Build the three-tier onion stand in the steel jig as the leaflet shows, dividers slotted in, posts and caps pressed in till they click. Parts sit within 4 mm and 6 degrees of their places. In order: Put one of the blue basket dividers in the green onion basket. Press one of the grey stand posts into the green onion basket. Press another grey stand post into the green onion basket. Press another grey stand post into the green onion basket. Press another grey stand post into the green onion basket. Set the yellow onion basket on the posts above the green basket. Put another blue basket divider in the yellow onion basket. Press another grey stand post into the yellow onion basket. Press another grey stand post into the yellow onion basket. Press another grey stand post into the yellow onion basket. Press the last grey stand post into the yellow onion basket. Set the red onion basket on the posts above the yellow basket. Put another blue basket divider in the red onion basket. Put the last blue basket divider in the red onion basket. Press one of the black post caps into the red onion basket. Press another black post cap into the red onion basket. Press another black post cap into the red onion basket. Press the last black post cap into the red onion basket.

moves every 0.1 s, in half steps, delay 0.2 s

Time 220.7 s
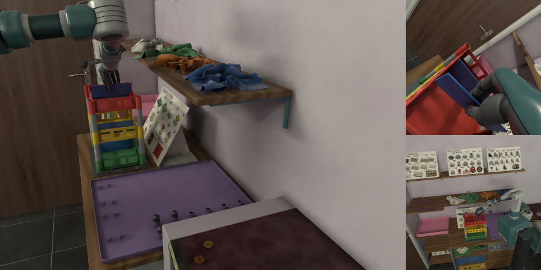C523 R403584571508597524446484583000t515540624i520554625m504554625r487552622l472552609e438510468

R491500505488500495500
R492500507489500494500
R491500505490502495500
R493500504492502497500
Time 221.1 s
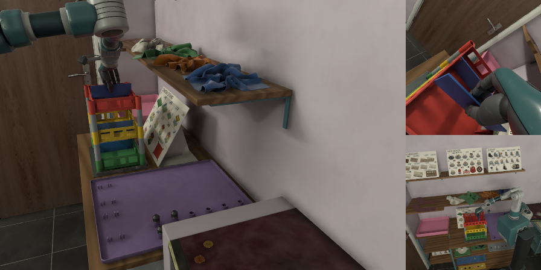C523 R403585572511598515445493583000t515540624i520554625m504554625r487552622l472552609e436508473

hold
hold
hold
R496488498
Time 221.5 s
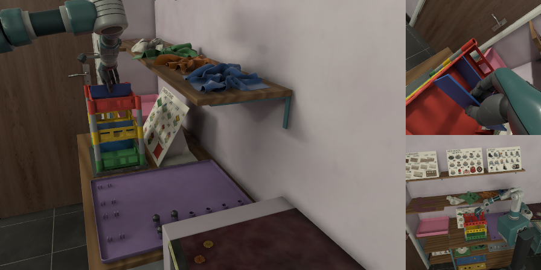C523 R402585573513599511446498584000t515540624i520554625m504554625r487552622l472552609e435506476

R496476498
R496468501
R496468501
R497470500e499484493
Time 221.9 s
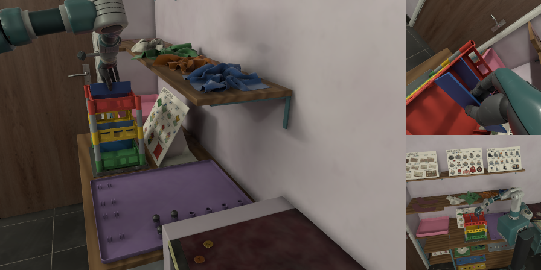C523 R402582572513598511446498584000t515540624i520554625m504554625r487551622l472552609e435505476

R497472500
R497482500
hold
R497498500
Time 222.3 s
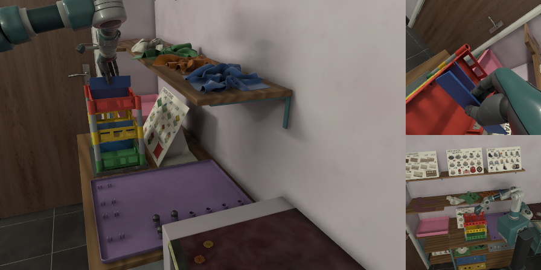C523 R402576573513599511446498584000t515540624i520555625m504554625r487551622l472552609e434502474

hold
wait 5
R497500500506500500500
R499502498511500504500
R500504494514502504500
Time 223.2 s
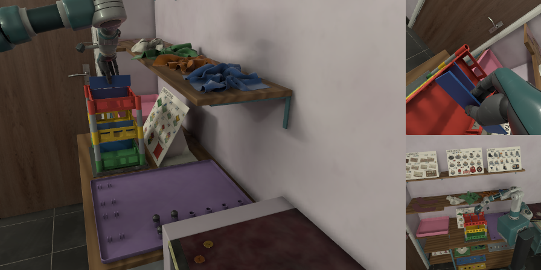C523 R403576573513598511446498584000t515540624i520555625m504554625r487551622l472552609e434502474

R499504493514502504500
R498504494514502504500
R496504495514502507500
R499504496514504507500
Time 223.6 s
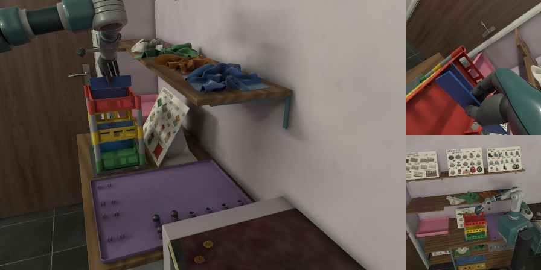C523 R403576572511597520447488584000t515540624i520555625m504554625r487551622l472552609e436503470

R499504496514504504500
R498506494514504504500
R498504494512502505500
R498504494512502505500
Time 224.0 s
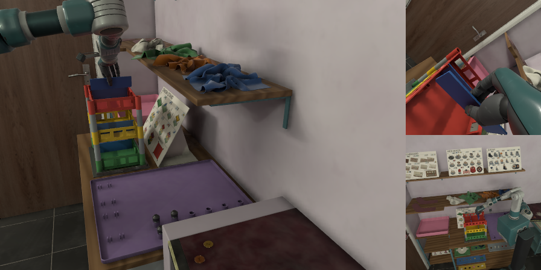C523 R403577572508595530450478584000t515540624i520555625m504554625r487551622l472552609e438506466

R497502497511502504500e505516485
R495502497508502503500
hold
hold
